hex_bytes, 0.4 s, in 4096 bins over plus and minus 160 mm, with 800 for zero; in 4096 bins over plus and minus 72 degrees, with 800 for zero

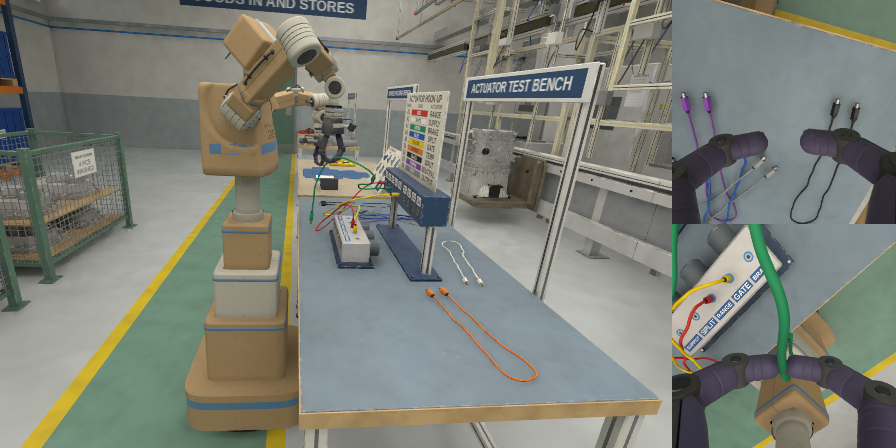R -5 197 1224, 0 100 0, -64 0 -77, 2, tips 0 -10 130, 0 8 131. L -69 311 1833, 0 100 -1, -38 1 93, 22, tips 0 19 130, 0 -19 131. Base. Camera 550, 2 32 95, 100 -5 0

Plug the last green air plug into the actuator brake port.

8078017FF800800800FFF800800800800800800800800800800800800D3C800800800800800800800800800
